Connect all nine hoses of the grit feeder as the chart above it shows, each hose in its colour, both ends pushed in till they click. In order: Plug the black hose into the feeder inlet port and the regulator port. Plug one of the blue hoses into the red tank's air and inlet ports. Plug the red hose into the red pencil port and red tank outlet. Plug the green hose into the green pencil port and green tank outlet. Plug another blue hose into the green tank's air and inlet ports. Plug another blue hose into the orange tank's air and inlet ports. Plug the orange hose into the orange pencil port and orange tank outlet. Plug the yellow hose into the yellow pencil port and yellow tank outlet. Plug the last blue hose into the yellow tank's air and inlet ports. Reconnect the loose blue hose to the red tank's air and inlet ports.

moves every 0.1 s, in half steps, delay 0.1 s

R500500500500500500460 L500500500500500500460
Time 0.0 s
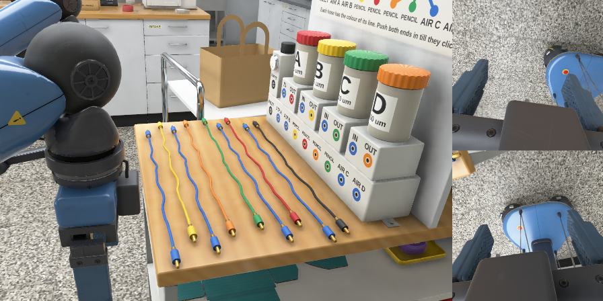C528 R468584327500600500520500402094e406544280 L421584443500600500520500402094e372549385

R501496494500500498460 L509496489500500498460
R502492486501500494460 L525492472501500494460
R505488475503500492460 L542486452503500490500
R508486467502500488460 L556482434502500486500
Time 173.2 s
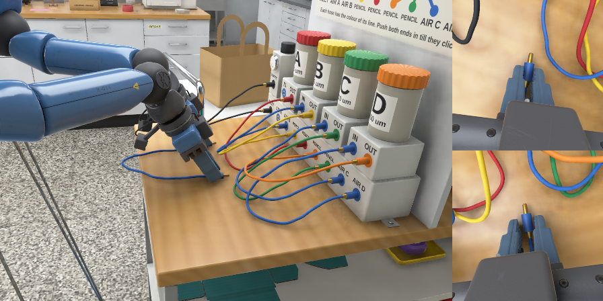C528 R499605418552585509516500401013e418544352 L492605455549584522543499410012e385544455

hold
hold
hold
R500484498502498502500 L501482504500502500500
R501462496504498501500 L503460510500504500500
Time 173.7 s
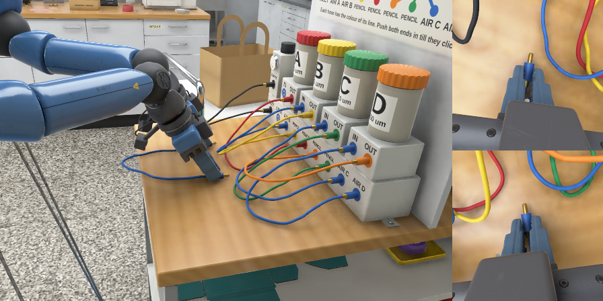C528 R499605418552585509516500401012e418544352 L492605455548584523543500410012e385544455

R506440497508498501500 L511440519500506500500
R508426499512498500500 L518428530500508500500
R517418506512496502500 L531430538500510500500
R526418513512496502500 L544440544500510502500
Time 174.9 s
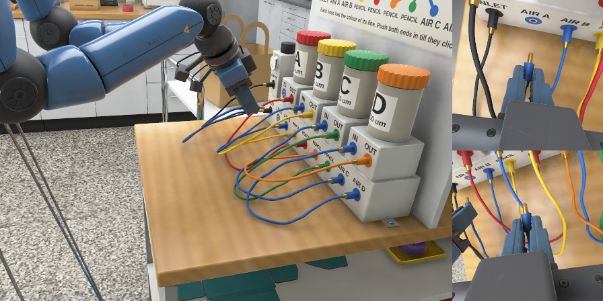C528 R518573438546582534523526406012e433541365 L521591477551585513526500403012e412541458

R533492548508498501500 L534520510
R521494534506498501500 L529508506
R510498517 L514502502
hold
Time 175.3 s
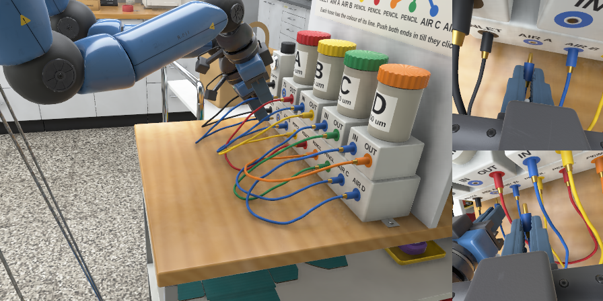C528 R525571450544580540524533409012e441538373 L529596479552585513526500403012e420538459

hold
hold
L500500500
hold
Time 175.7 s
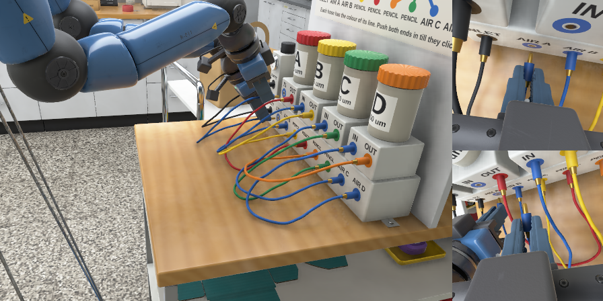C528 R526571450544580541524533409012e442538373 L530596479552585514526500403012e421538459

L506500501
L513498504
L519498505
L523498505
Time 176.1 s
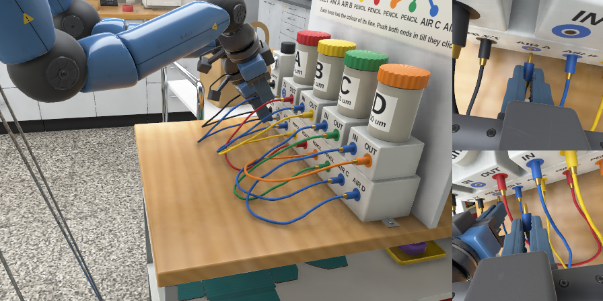C528 R526571450544580541524533409012e442538373 L531596480551585514526500403012e422538460

L525498507
L533494508
L531494508
L529494508
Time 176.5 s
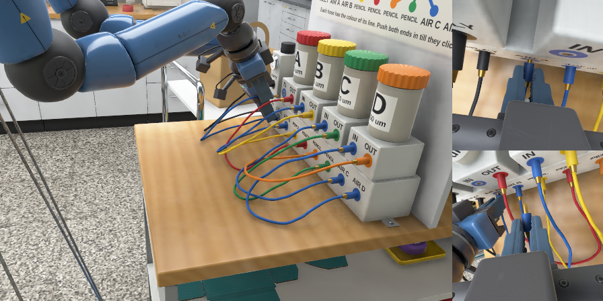C528 R525571450544580541524533409012e442538373 L534596481550586513526500403012e427535461

hold
hold
hold
L512494502
L504494501501500494510
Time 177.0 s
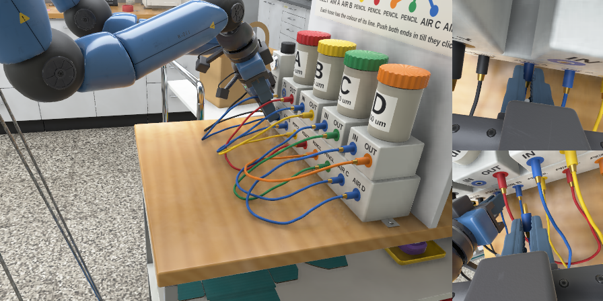C528 R525571450544580541524533409012e442538373 L535596481549586513526500403012e429535461

L502494500501500496506
hold
hold
L498496498
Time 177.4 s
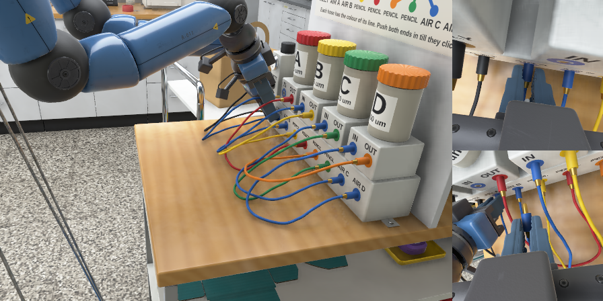C528 R526572451544580541524533409012e442538373 L535596481550585513526500403014e427535461

L483486496
L469472492
L456452488500498500500
L446436487500494500500
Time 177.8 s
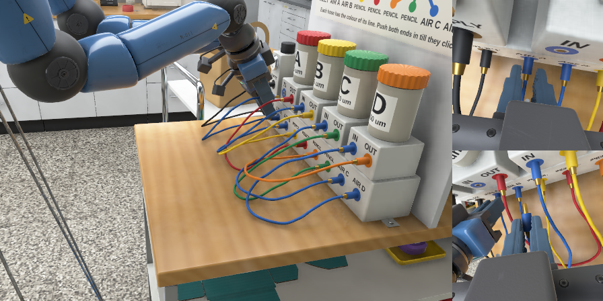C528 R526572450544580541524533409012e442538373 L533593480551585514526500403018e423537460

L436434491500492500500
R498498502 L429444496500490500500
R496498519 L418464509500488500500
R495500539 L408480523500486500500
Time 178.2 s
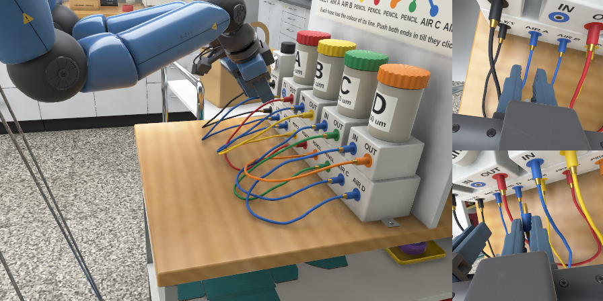C528 R526571450544580541524533409012e442537373 L520580478551585516530500405018e410541458

R492502562 L405490529500486502500
R490500578 L403492531500486502500
R494506577 L405494531500486500500
R503514566 L413494526500486500500
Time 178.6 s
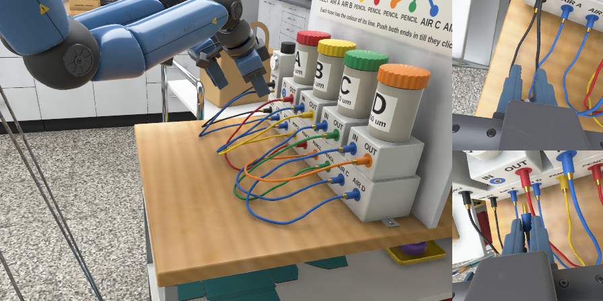C528 R524572463544580541524533409012e445534381 L498575483549585522541500409018e393544455

R516522544 L434494519500490500500
R526526525502500500500 L457496512500492502500
R530520512 L478500505
R529510506
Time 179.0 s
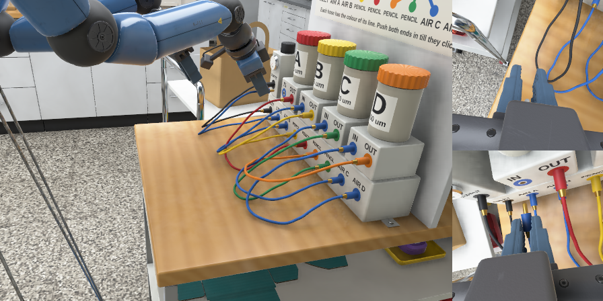C528 R527576474544580541524533409012e450529389 L483574488547585525548500412018e381544452

R517502504 L500500502
R504498501
hold
hold
